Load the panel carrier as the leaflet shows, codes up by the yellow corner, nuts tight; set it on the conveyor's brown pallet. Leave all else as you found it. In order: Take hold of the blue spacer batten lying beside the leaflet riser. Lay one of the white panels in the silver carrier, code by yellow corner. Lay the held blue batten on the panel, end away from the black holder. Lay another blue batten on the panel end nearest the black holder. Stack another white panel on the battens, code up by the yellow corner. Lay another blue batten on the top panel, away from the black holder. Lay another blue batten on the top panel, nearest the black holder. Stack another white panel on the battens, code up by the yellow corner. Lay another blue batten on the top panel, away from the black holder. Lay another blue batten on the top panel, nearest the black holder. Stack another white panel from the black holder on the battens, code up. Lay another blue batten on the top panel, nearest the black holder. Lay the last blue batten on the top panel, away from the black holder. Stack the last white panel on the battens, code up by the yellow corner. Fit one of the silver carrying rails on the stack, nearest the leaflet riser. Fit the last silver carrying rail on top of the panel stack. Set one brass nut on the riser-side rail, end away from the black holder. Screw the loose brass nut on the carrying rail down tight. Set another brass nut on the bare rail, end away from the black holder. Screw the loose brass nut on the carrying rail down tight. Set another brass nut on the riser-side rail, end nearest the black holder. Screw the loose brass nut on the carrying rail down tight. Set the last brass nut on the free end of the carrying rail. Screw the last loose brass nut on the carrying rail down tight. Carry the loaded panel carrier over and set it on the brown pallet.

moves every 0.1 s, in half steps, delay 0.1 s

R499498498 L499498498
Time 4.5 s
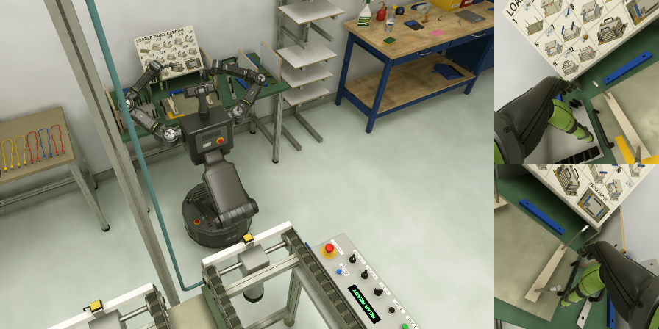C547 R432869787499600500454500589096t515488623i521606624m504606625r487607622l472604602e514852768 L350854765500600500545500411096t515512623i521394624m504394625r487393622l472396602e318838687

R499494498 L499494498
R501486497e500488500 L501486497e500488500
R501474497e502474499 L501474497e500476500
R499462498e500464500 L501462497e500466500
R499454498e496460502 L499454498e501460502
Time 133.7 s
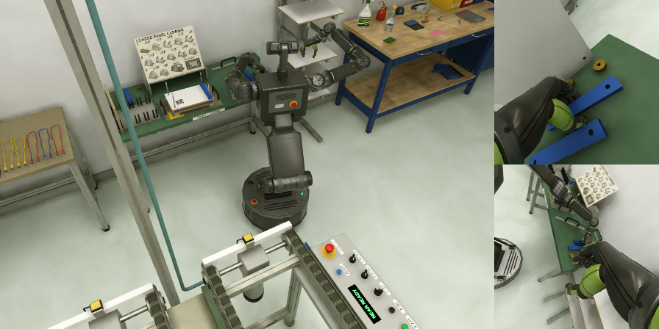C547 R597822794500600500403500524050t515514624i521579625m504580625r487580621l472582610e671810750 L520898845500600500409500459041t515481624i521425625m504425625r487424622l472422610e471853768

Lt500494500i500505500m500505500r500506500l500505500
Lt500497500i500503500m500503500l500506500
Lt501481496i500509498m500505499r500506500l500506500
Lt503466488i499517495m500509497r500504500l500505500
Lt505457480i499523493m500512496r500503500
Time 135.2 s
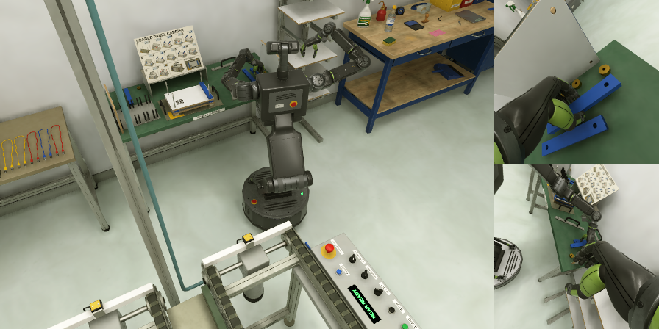C547 R597822794500600500403500524050t515514624i521579625m504580625r487580621l472582610e671810750 L514886843500600500414500449024t517470623i520431625m504431625r488433621l472432610e461850766

L426426468500462500500t501468486r500505499
L424428467500460500500
L424428467500460500500
L423430465500460500500t500469486
L420434464500456500500
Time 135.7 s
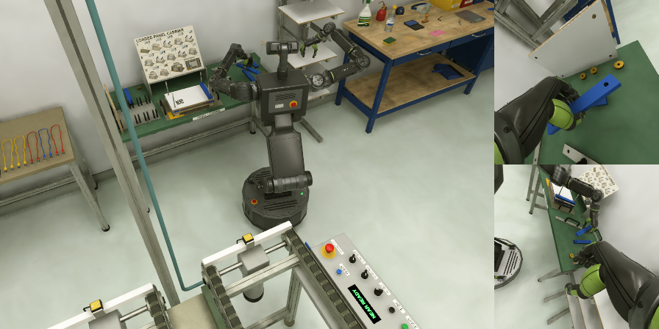C547 R597822794500600500403500524050t515514624i521579625m504580625r487580621l472582610e671810749 L493867834500600500439500421024t517470623i520431625m504431625r487433622l472432610e442846755

L416448459499450498500
L410464455499446498500
L406474450498442501500e446484442
L407478447498440501500e450482443
L407480447500438500500e457484444
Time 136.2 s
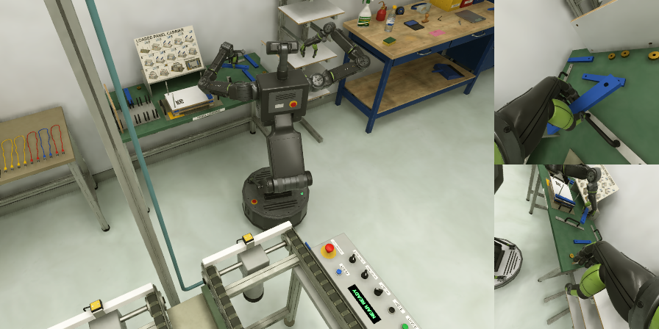C547 R596822794500600500403500524050t515514624i521579625m504580625r487580621l472582610e671810749 L469857822500600500486500401024t516470623i520431625m504431625r487433622l472432610e427842741

L408482449500438500500e463484446
L406480450500438500500t499469487i500520494r501506498e469484452
L406480450498438501500e476488458
L408480449498438501500e480486461
L408480449500440500500e479480459
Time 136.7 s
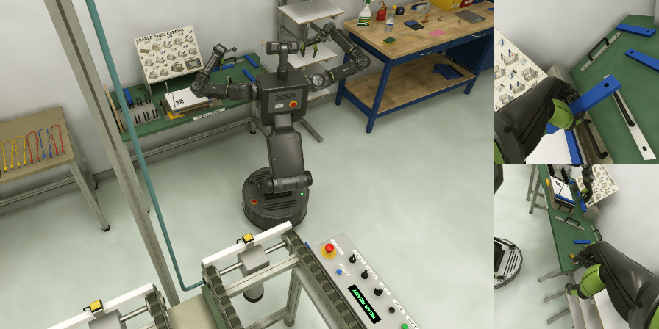C547 R596822794500600500403500524050t515514624i521579625m504580625r487580621l472582610e671810749 L443852809500600500544500410024t516470623i520431625m504431625r488433622l472432610e419838727

L408482449500440500500
L405480448497438499500
L408480449497438499500t500470487m500508498r500505499
L408480449500438500500i500519494
L408480449500438500500
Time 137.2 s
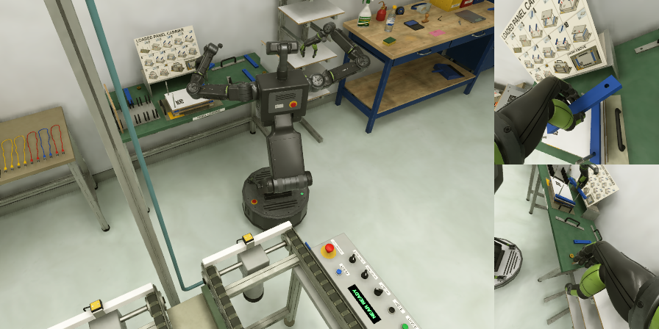C547 R596822794500600500403500524050t515514624i521579625m504580625r487580621l472582610e671810750 L418848796501600501586500449024t515470623i520431625m504431625r487432622l472432610e415834718

L408480449498440501500e493480483
L408482451498440501500e492466480
L408482451500438500500t500471488i500518494r501506498e490448476
Re500500500 L408480449500438500500e493438477
Re500502500 L409482447500440500500e497442482
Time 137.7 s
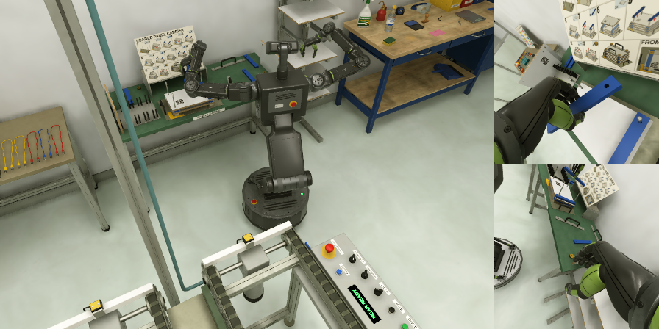C547 R596822794500600500403500523050t515514624i521579625m504580625r487580621l472582610e671810749 L392843783501600500600499505024t515470623i520431625m504431625r487432622l472432610e413823712

L410488444499448503500e499462487
L411496442499456503500
L418514443500474500500
L427532444500488500500
L449542456
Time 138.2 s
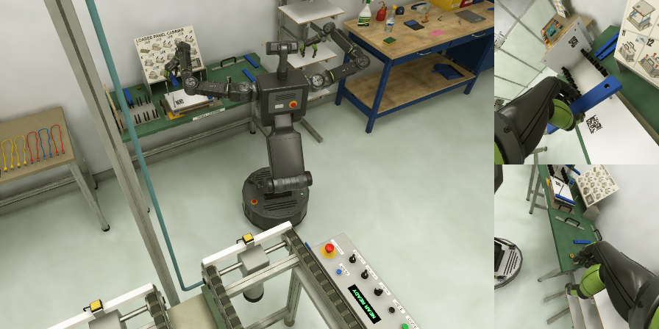C547 R596822794500600500403500524050t515514624i521579625m504580625r487580621l472582610e671810750 L369846768501600500593499538024t515470623i520431625m504431625r487432622l472432610e412819706

L473540472
L491524489t500472489i500517495r500505499
L499506498501500502500
hold
hold
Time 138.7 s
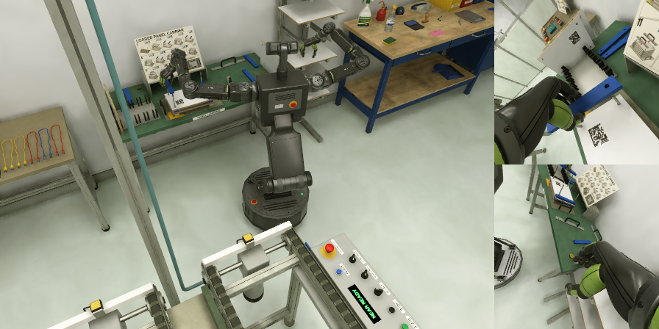C547 R596822794500600500403500524050t515514624i521579625m504580625r487580621l472582610e671810750 L365852764500600500593500538024t515471623i521431625m504431625r487432622l472432610e412821702

hold
hold
L504496498
L506494498
hold
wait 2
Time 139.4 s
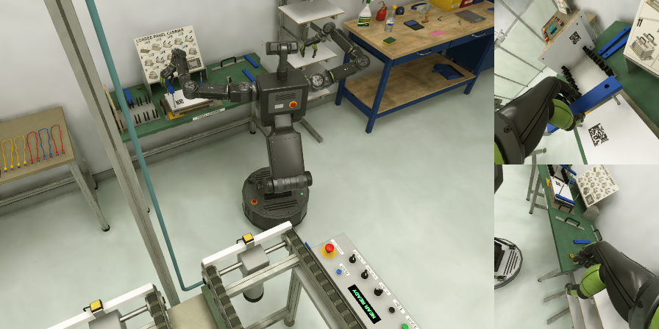C547 R596822794500600500403500524050t515514624i521579625m504580625r487580621l472582610e671810750 L365852764500600500593500538024t515471623i521431625m504431625r487432622l472432610e412821702

L504502498
L504506498499500503500
L506508498
L506506498
L504506498
L502508499
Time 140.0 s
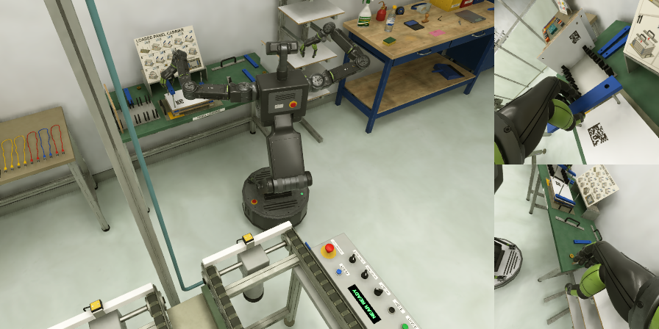C547 R596822794500600500403500524050t515514624i521579625m504580625r487580621l472582610e671810750 L366854764499600500593501538024t515471623i521431625m504431625r487432622l472432610e412822701

L502508499
L502508499
hold
hold
hold
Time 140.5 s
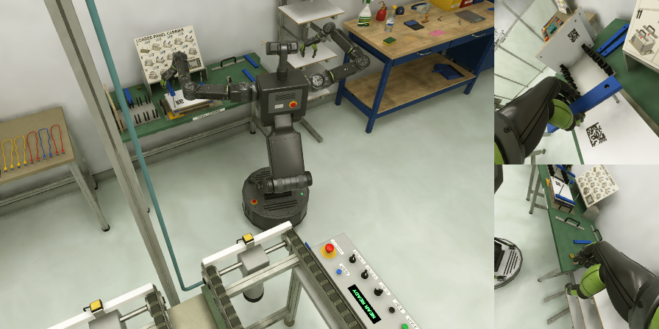C547 R596822794500600500403500524050t515514624i521579625m504580625r487580621l472582610e671810750 L366856764499600500593501538024t515471623i521431625m504431625r487432622l472432610e412822701

L500500496498500496500
L498504496498500494500
L499510498498500496500
L499518498t500471488r501506498
L501522497
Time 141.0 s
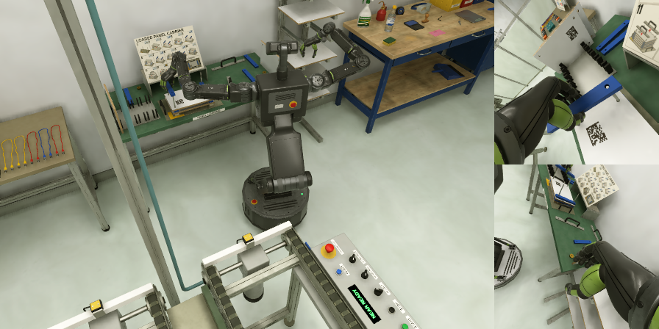C547 R596822794500600500403500524050t515514624i521579625m504580625r487580621l472582610e671810750 L366858764502600498593499538024t515471623i521431625m504431625r487432622l472432610e412822702

L501520497
L501512497
hold
hold
hold
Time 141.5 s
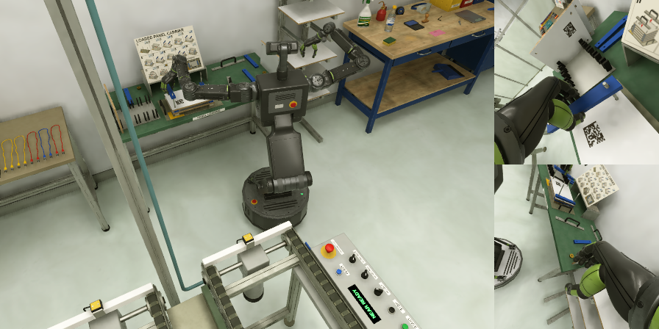C547 R596822794500600500403500524050t515514624i521579625m504580625r487580621l472582610e671810750 L366862764502600498593499538024t515471623i521432625m504432625r487432622l472432610e412823701

L502510499498500505500
L504524500497500508500
L504536500498500505500
L502540499
L501544497
